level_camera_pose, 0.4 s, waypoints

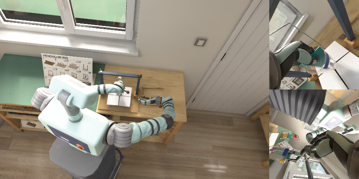R 135 1228 711, -75 25 61, -66 -33 -67, 22, tips 12 22 104, 20 56 105, 5 57 105. L -23 1307 839, -3 100 6, -7 6 -100, 0, tips 13 -33 105, 20 -45 105, 5 -45 105. Base. Camera 1486, 6 84 54, 100 -7 0
R534807428425525561434467433022t500500500i500500500m500500500 L494827460497600506493506400000t500500500i500500500m500500500 B500500500

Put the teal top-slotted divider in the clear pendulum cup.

Lt500497499i500502500m500502500 B500501500
